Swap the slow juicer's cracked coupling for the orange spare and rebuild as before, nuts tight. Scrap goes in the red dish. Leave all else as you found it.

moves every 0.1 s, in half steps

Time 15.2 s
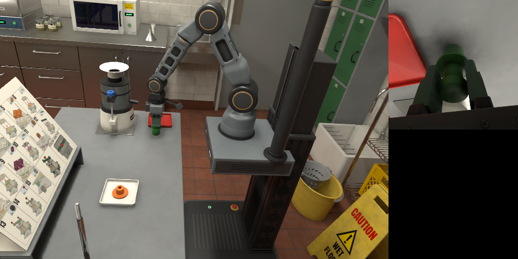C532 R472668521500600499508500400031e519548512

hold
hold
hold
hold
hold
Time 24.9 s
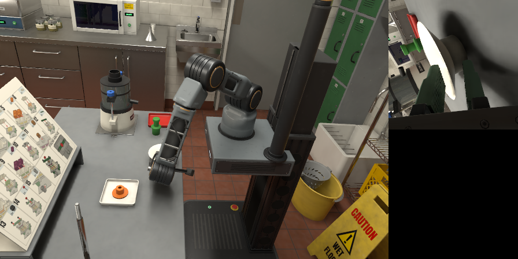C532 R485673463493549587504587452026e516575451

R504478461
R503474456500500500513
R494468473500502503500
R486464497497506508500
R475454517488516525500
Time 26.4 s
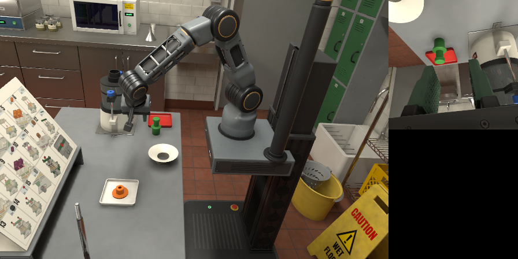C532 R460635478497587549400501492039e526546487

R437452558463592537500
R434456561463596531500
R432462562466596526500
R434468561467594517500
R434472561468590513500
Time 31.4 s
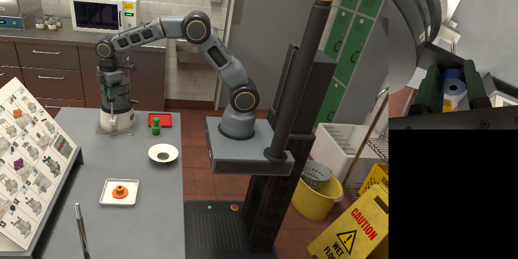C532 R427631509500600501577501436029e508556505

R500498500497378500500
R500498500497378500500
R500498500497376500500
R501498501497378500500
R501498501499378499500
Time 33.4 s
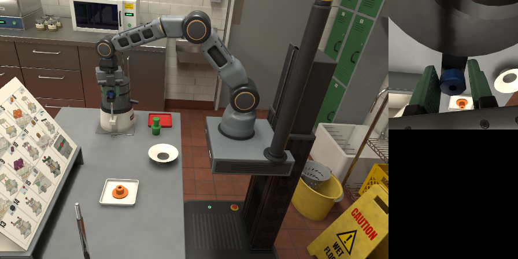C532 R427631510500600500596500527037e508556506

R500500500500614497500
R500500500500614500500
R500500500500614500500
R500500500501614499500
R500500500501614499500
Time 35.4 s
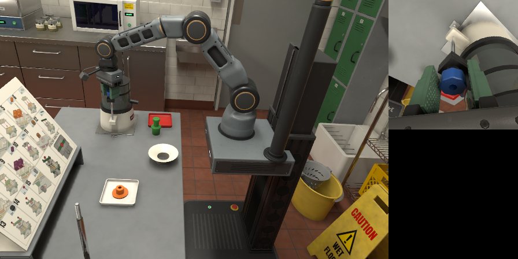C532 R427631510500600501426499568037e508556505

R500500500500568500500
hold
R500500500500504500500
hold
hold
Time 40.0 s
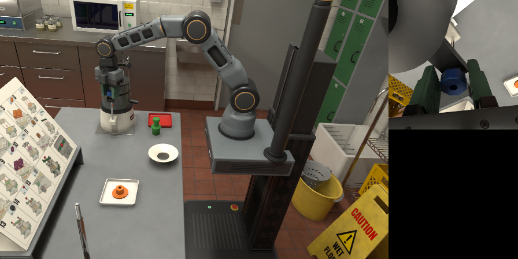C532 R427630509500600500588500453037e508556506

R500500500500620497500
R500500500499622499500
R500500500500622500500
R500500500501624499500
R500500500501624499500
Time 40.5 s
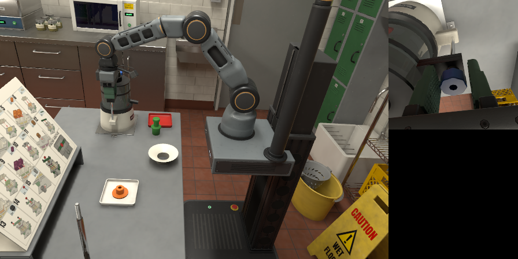C532 R427631509500600500496500400037e508556506

R500500500501622499500
R500498500500622500500
R500500500500624500500
R501500501500624500500
R501500501500622500500
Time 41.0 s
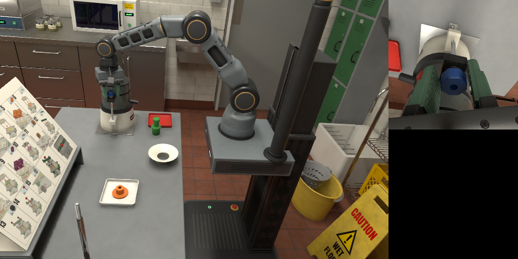C532 R427630510499600500408500461037e508556506

R500500500499622499500
R500500500500622497500
R499500501501624499500
R500500500501624499500
R500500500500622500500
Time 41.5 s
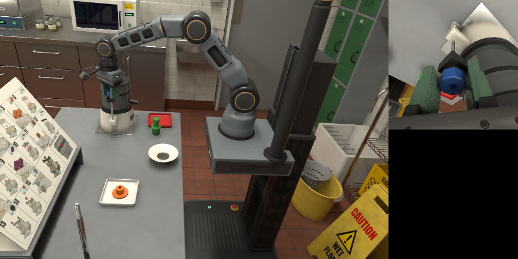C532 R427631510500600500425500566037e508556506

R500500500500622500500
R500500500500614500463
R500500500501572499500
R500500500501526499500
R500500500500504500500
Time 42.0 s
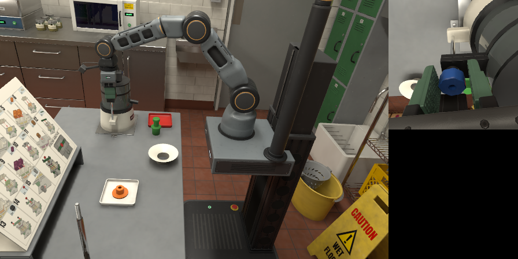C532 R427631510500600501481499598037e508556506

hold
hold
hold
hold
hold
hold
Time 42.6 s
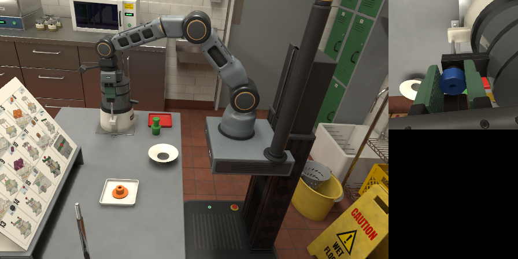C532 R427631509500600500481500598029e508556506

R500500500500450500500
R500498500500400500500
R500498500499380501500
R500498500499378501500
R500498500499378501500
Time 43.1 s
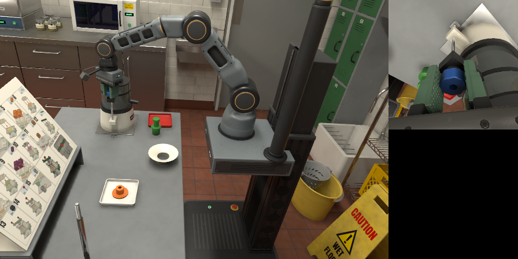C532 R427631510500600500411500546029e508556506

R500498500499376501500
R500498500499376501500
R500498500499376501500
R500498500499378501500
R500498500499376501500
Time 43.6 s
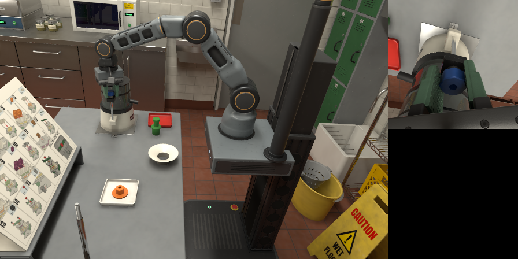C532 R427630510500600500414500449029e508556506

R500498500499376501500
R500498500499378501500
R500498500499378501500
R501498501497378500500
R501498501497376500500
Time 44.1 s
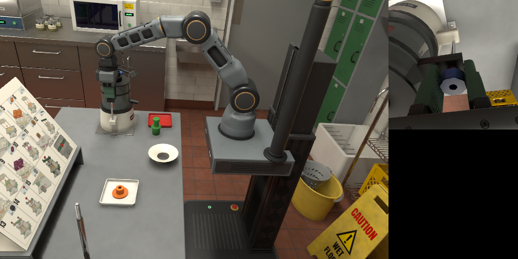C532 R427630509500600501520501402029e508556505

R501498501497376500500
R501498501497376500500
R501498501497378500500
R501498501497378500500
R501498501497376500500
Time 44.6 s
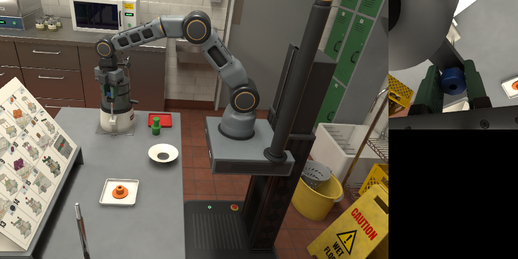C532 R427630509500600500597500476029e508556505

R501498501499378499500
R501498501500378500500
R500498503500376500500
R500498503500378500500
R500498503499376501500
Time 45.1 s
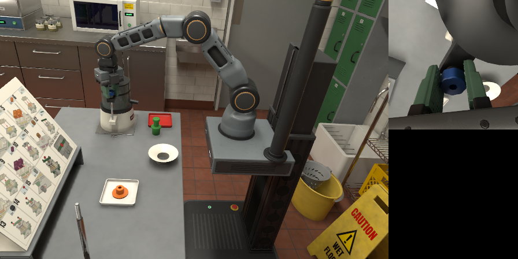C532 R427630509500600500573500569029e508556505

R500498503499384501510
R499498501499426501508
R499498501500472500500
hold
hold
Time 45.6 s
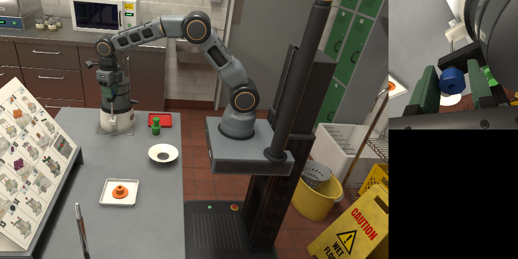C532 R427630510500600501525499597037e508556505

hold
R500502500499508501500
R500502500500548500500
R500500500500592500500
R501500499500616500500
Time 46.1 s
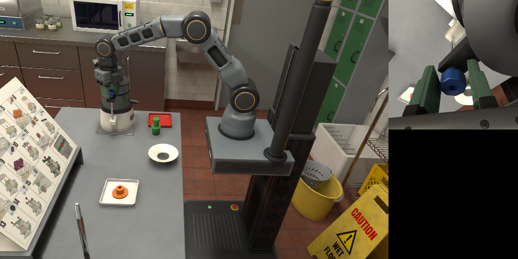C532 R427630510500600500556500583037e508556506

R501500499499620499500
R500500500500620497500
R499500501501620499500
R500500500501620499500
R500498500500620500500
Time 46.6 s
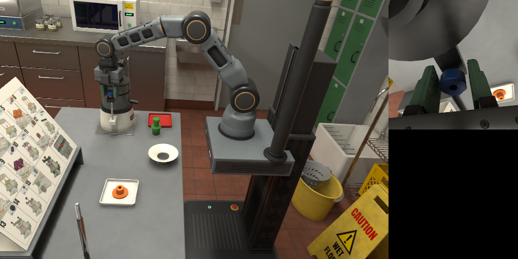C532 R427630509500600500597500478037e508556506

R500500500500620500500
R501500501501612499463
R500500500501570499500
R500500500500528500500
R500500500
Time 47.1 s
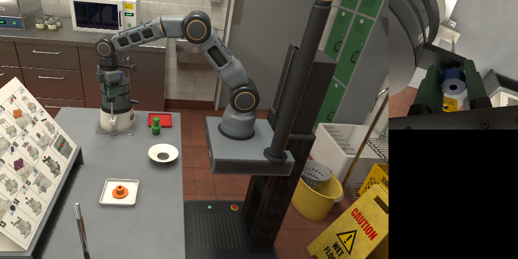C532 R427630509500600500564500423029e508556506

hold
hold
R500500500500492500500
R500498500500450500500
R500498500500406500500
R500496500499386501500
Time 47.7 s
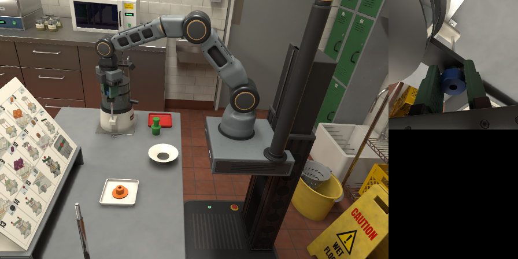C532 R427630509500600500586500449029e508556506

R500496500499380501500
R500496500499380501500
R500494500499380501500
R500494500499380501500
R500492500499380501500
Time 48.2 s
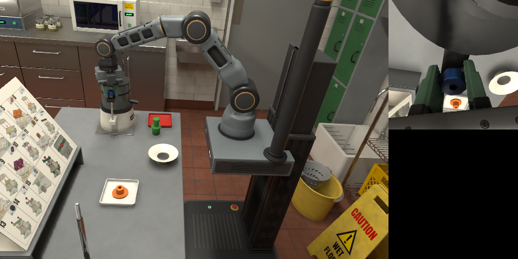C532 R427630509500600501585499553029e508556505

R500492500499380501500
R500492500499388501500
R501494501497430500500
R501500501499472499500
hold
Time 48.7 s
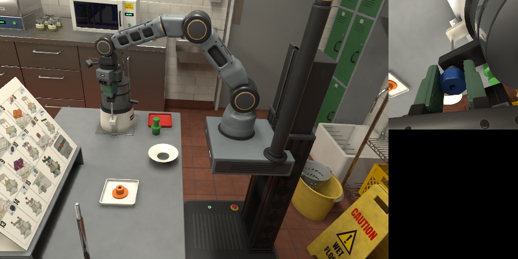C532 R427629510500600500526500597029e508556506

R500500500
R500498500
R500486500
R501474499
R506472495500502500500
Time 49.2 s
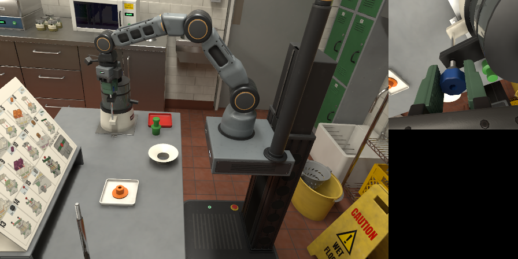C532 R427625509500600500525500597029e509555506

R513478488500508500500
R527496470500524500500
R537512452500544500500
R542530439501570499500
R539540434501590499500
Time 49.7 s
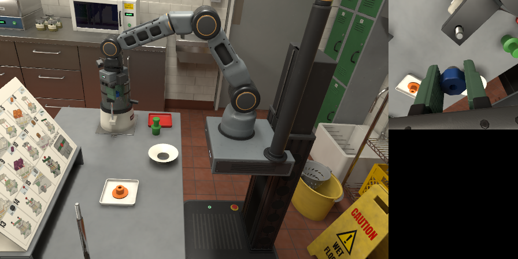C532 R436628498500600501561499579029e515551502

R536552426500604500500
R531562422499612499500
R523568424499614499500
R514572427501614499500
R508576430501614499500
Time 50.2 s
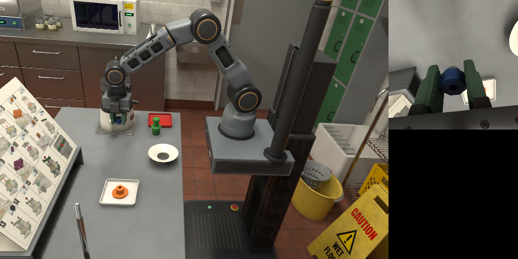C532 R442645478500600501600500490029e514552494

R504580434500612500500
R501584439500612500500
R497584446500610500500
R495584456500598500500
R493580466499582501500
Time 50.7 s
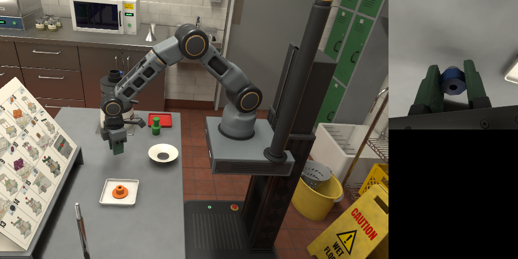C532 R441668464501600500549500413029e504563485

R497572479499552501500
R498560491500524500500
R499542499500508500500
R499524499
R500508500
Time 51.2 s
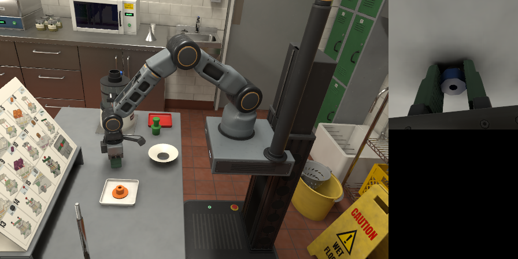C532 R440679462500600499533500406029e498571482

hold
hold
R501502501500500500510
R501500501
hold
hold
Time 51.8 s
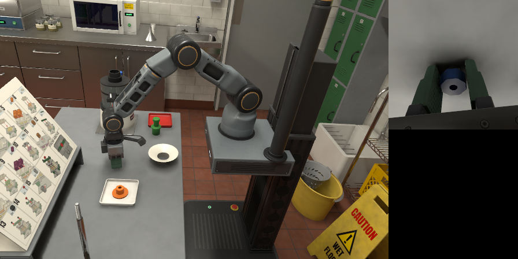C532 R440679462500600499533500406036e498571482

R500500500
R500496500
R500484500
R500466500
R500444503500504500500
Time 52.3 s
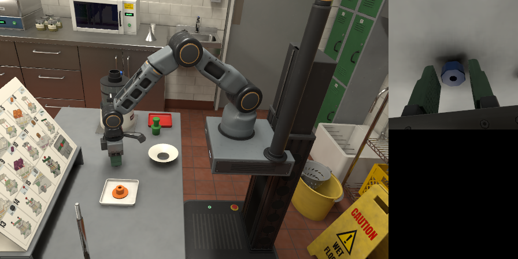C532 R440675462500600499533500406039e500569482

R500426506500512500500
R501412516500532500500
R502406526501554499500
R503406538501574499500
R502406547500588500500
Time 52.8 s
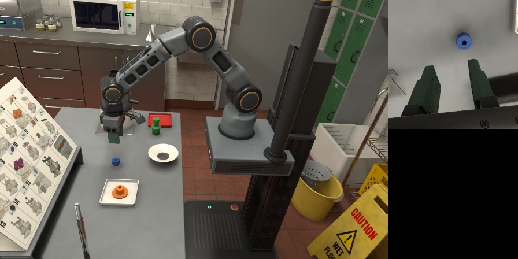C532 R441651468499600500488500401039e509557488

R502408558500596500500
R502414567500598497500
R498420575500598497500
R495424580500598500500
R495430586500598500500
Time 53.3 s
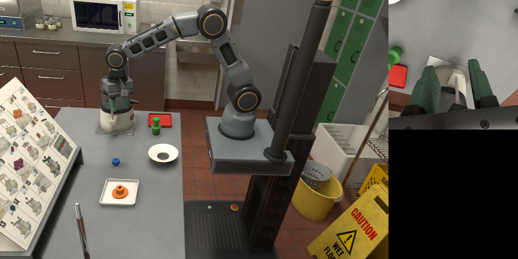C532 R441629488499600499415499447039e519548497

R494438587501598499500
R489444592501598499500
R486448597501598499500
R486456600501596499500
R482464601501596499500
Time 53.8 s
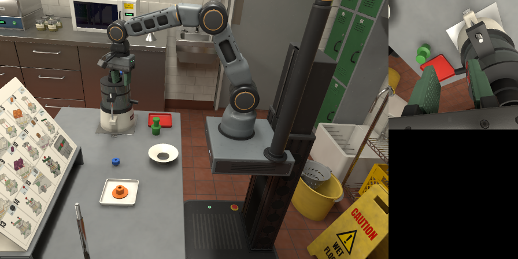C532 R438615513500600500406500534039e521547505

R479472604500598500500
R476478604500596500500
R475486605501596499500
R470494604501596499500
R468504601501594499500
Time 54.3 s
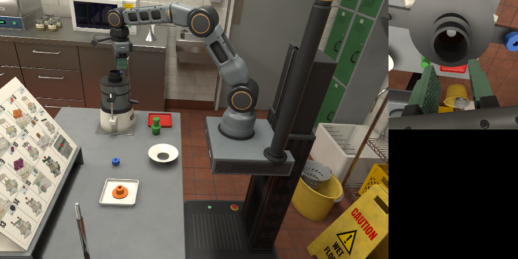C532 R432611541500600500467500594039e514553516

R466514596500586500500
R465524589501572501500
R467532582501554501500
R474534560501530499500
R483530535500512500500
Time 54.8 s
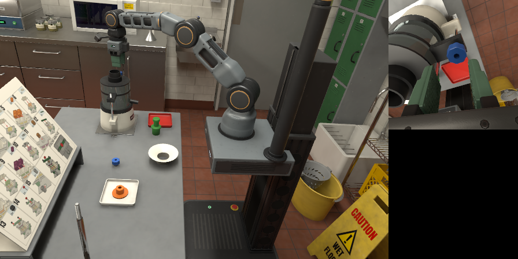C532 R425617560501600500516500599039e502567527

R492518512
R499506501501500501500
hold
hold
R500498500
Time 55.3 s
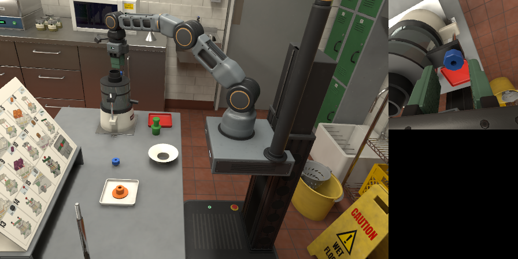C532 R424619562500600500517500599039e501569528

hold
R500506500
R503520500
R503534500
R503546500
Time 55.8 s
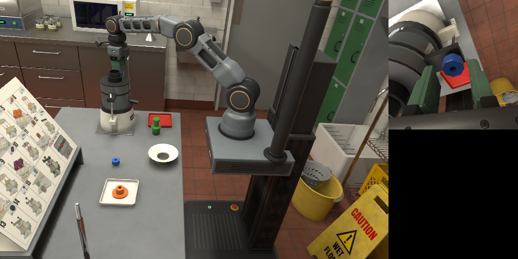C532 R424624562500600500517500599039e501569528

R503546500
R501536499
R500520500
hold
hold
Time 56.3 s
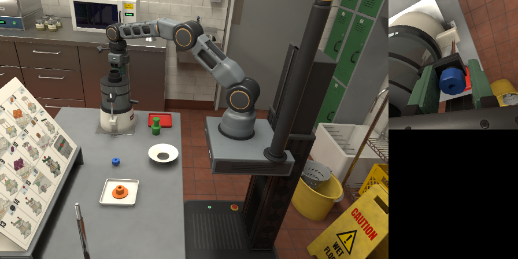C532 R424631562500600500517500599039e501569528

R500500500500500500461
hold
hold
hold
hold
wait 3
